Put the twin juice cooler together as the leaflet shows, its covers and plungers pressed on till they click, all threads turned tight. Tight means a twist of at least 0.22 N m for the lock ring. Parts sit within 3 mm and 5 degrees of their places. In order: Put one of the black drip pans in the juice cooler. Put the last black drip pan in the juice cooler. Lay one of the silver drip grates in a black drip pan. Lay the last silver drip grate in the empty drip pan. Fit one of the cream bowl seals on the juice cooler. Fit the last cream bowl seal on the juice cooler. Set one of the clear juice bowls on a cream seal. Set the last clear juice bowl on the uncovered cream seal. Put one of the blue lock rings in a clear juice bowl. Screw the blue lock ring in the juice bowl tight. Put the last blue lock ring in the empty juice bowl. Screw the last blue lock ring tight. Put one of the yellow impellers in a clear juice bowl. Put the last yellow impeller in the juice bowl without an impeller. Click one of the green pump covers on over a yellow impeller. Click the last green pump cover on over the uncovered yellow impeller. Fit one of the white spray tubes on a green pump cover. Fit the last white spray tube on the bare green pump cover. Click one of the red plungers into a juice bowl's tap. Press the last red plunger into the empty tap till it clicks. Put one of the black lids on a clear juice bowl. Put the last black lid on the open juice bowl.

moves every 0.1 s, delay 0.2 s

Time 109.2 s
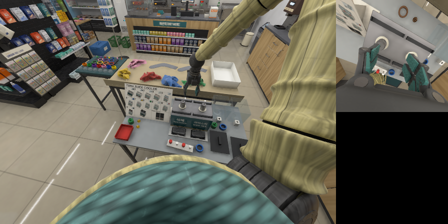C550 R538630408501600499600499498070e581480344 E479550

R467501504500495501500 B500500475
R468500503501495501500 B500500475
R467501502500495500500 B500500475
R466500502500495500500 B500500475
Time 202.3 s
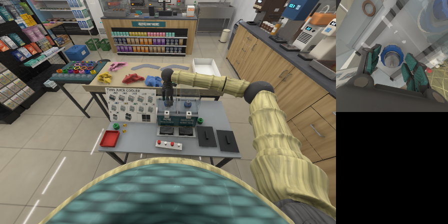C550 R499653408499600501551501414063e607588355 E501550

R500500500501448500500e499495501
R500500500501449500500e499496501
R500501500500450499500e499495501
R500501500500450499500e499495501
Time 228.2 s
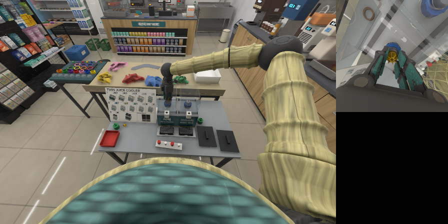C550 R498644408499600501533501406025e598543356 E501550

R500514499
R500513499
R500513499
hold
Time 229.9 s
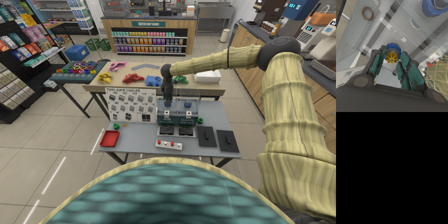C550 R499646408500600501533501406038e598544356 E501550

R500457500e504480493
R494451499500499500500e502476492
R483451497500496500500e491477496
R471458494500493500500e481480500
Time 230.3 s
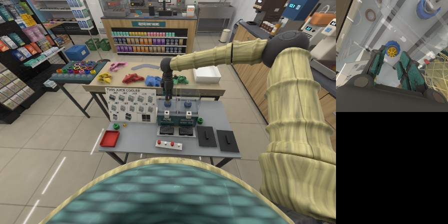C550 R498634408500600501533501406038e599538354 E501550

R460467492500490499500e472485504
R453480490499489499500e465492508
R449494489499488500500e460500511
R450511490500488500500e460508512
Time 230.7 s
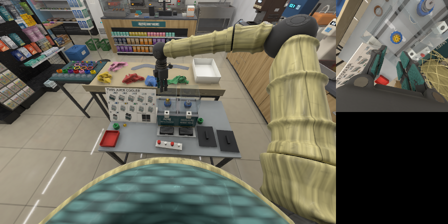C550 R487615406500600501542501409038e592529354 E501550

R455527490500490500500e462516513
R460537491500491500500e465520512
R464541492500491501500e467522511
R465542493501492501500e468525510
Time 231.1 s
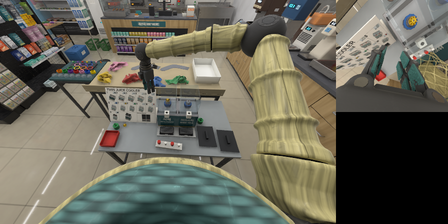C550 R466618402500600500557500418038e575532359 E501550

R465542492501492501500e467526509
R464543492500492500500e464529508
R465543492500492500500e465529506
R465543492501492501500e466528504
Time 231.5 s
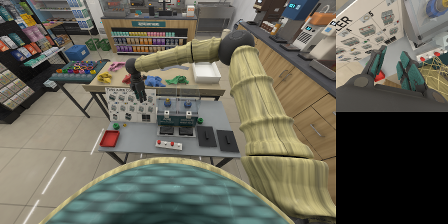C550 R450636398500600500567500426038e559542363 E501550

R465542493501491501500e466528502
R465542492500491500500e463529500
R465543493500492500500e462533499
R465543493501492500500e463534497
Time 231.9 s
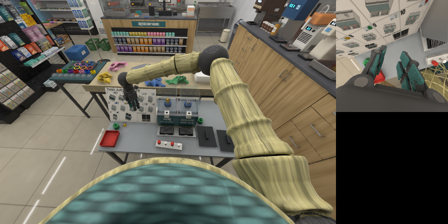C550 R434654395500600500576500435038e543555365 E501550

R465543492501492501500e463532494
R465543492501492501500
R465542493501492501500e462534490
R469536494501492500500e466532489
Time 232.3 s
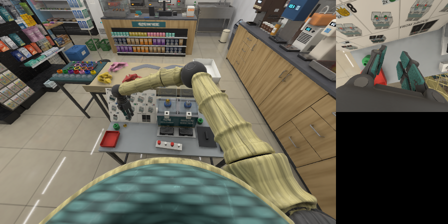C550 R419673392500600499584499445038e526570364 E501550

R476530494501494500500
R485520497501497501500
R494508500501499501500
hold
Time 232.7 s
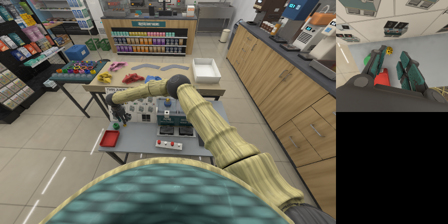C550 R405688388501600499589499455038e511582359 E501550

hold
hold
R500501500
hold
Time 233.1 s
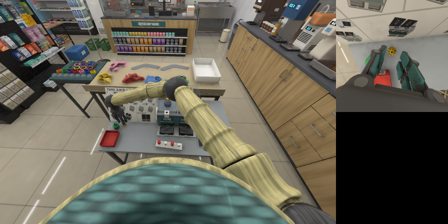C550 R404690389500600500590500456038e509584358 E501550

hold
R500508499500500500496
R500516499
R500524500e497517496
R501528501e495522496
R501524500
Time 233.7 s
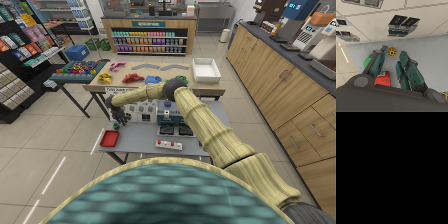C550 R403694388500600500590500456034e509586358 E501550

R500515499500500500500
R500506500
hold
hold
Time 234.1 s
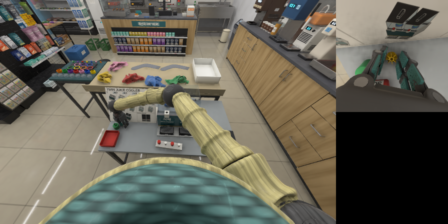C550 R404703388500600500590500456034e507593356 E501550

R500500500500500500482
hold
hold
hold
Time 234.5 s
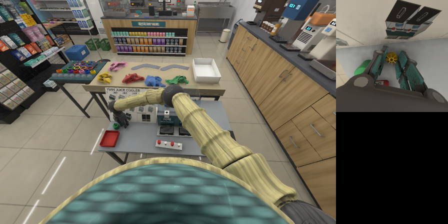C550 R404703388500600500590500456026e507593356 E501550

hold
hold
R502492500
R506482500
R517470502e523475511
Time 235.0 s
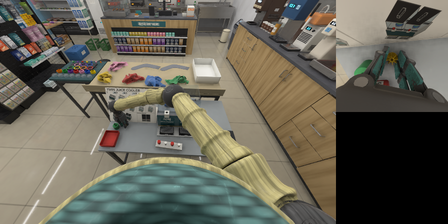C550 R404703388500600500590500456026e507593356 E501550

R528463504e532471515
R534459505e538467515
R534458504
R534456505
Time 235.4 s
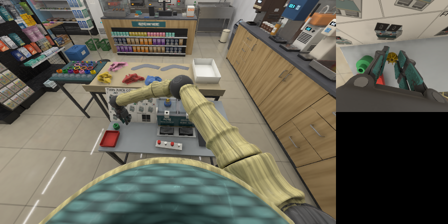C550 R412689390500600501590500456025e516583361 E501550

R534457504e538467507
R534457504e539471505
R534457505e537470503
R534457505e538470501
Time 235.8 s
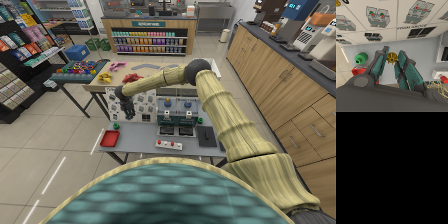C550 R427670391500600501590501456025e533566365 E501550

R534457504e537470499
R534458505e536471497
R534457506e535474496
R534458505e535474494
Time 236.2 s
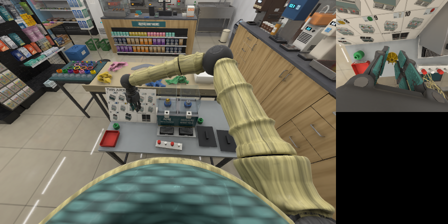C550 R442651393500600501590501456025e550553365 E501550

R534458505e535474492
R535458504e536476491
R537460505e537478490
R542466506e538482489
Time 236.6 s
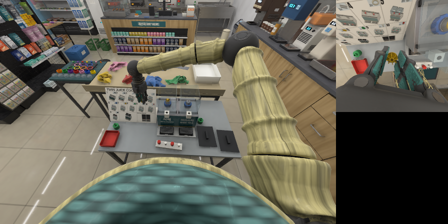C550 R457632395500600501590501456025e565541363 E501550

R546473506e541485487
R550480507e544490486
R552487508e544495486
R554496507e545499485
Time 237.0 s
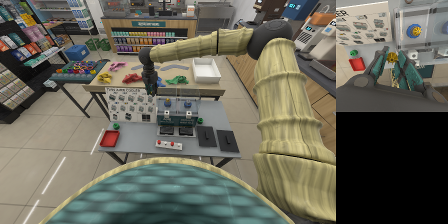C550 R475618398500600500590500456025e583533357 E501550

R554503507e543502485
R554506507e542505484
R554506507e540506483
R554507507e539507482
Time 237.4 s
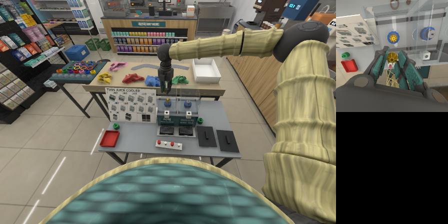C550 R499617401500600500590500456025e603532351 E501550

R553507507e537507481
R553510507e535508481
R550514506e532510482
R540527505e524515488
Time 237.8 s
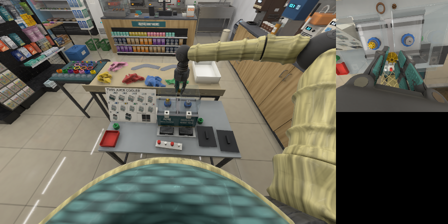C550 R523620404500600500590500456025e620535343 E501550

R528540503e515520495
R513540502e506518501
R503531501e500514504
R499517499
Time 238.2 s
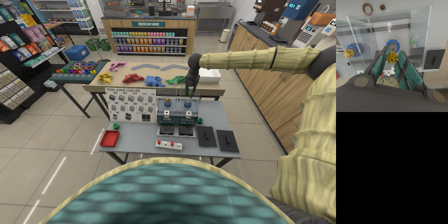C550 R538633406500600500590500456025e631542337 E501550

hold
hold
hold
hold
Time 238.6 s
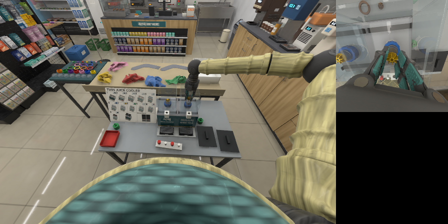C550 R539639406500600500590500456025e632546338 E501550

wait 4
R499501500
hold
hold
hold
R499505501
